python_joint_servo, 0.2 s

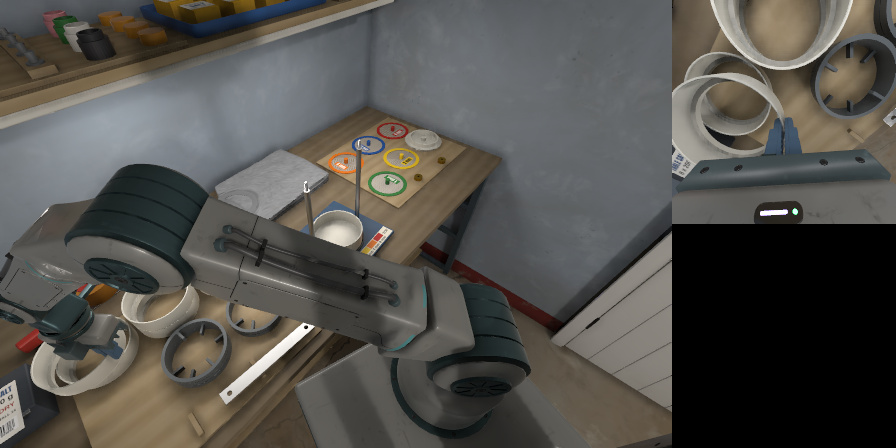R joints -58 55 -6 74 7 52 81, 421 516 119, -1 0 -100, -51 -86 0, 2. Torso joints 595. Base. Camera -13 218 736, 62 -31 -73, -47 -88 -3
arm.servo_j([-1.020, 0.963, -0.106, 1.286, 0.116, 0.902, 1.422])
arm.gripper.move(0.002)
torso.move(0.595)
base.move(0.000, 0.000, 0.000)

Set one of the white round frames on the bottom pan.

arm.servo_j([-1.079, 0.839, -0.107, 1.509, 0.118, 0.805, 1.459])
arm.gripper.move(0.000)
